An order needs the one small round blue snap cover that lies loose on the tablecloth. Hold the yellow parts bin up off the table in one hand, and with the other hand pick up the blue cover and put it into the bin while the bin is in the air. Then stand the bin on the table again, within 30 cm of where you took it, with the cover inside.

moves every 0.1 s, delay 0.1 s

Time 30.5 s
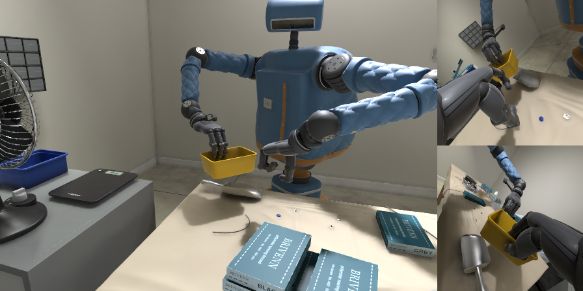C516 R504577480523590463548456424000t517538623i524554624m506553623r487551620e479499576 L543585442490599511575515436018t517478608i526431609m506456575r487460567e636516426

L509532502495491496500
L505522502497494498500t500498500
L503513502498496499500t500497500
L502506501
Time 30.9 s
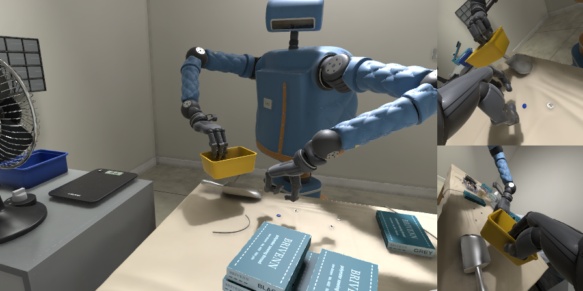C516 R504577480523590463548457424000t517538623i524554624m506553623r487551620e479499576 L546598442494600505583508445015t518476608i526434609m506456575r487460567e636517426

Lt500498499i500503499m500500499
Li500500499
Lt500498499i500502499
Lt499499500i500499500
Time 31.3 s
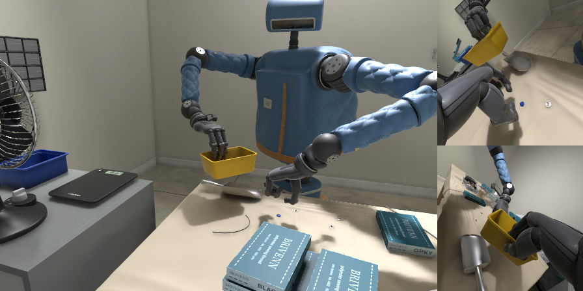C516 R504577480523590463548456424000t517538623i524554624m506553623r487551620e479499576 L547600442494600504583507445010t517473607i526435608m506456574r487460567e636517426

Li500499501
Lm500500501
L500500502
L499507502
L499515503
L499520502
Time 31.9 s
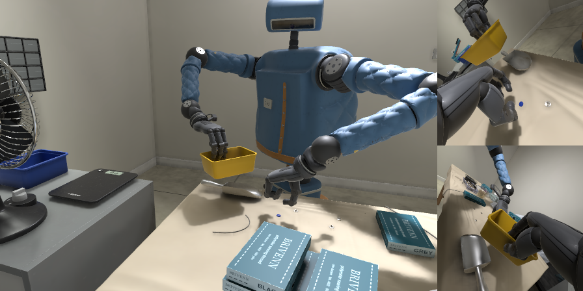C516 R504577480523590463548456424000t517538623i524554624m506553623r487551620e479499576 L546603442494600504583507445011t517473607i526435609m506456575r487460567e634520426

Ri499490496m500496498 L499520502499500500500
L500516501
L501511502
L501508501
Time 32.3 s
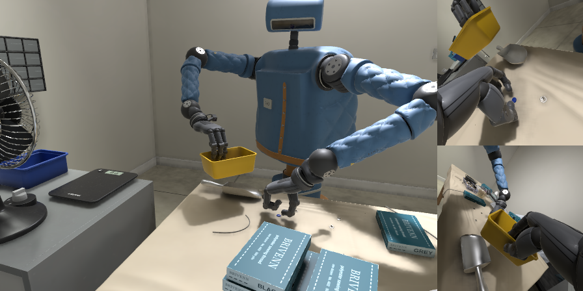C516 R504577480523590463548456424000t517538623i524554624m506553623r487551620e479499576 L546611442494600503584507445011t517473607i526435609m506456575r487460567e632525426

L500507501e494504499
L500504501
Lt500501501
hold
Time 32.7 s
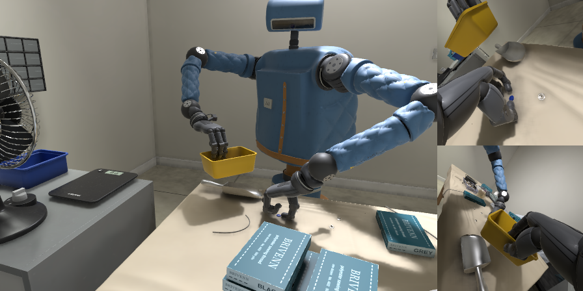C516 R504577480523590463548456424000t517538623i524554624m506553623r487551620e479499576 L546613442494600503584506445010t517472606i526435609m506456575r487460567e631525426

hold
Lt500499502i500503500
Lt500496501i500505500
hold
Li500505500
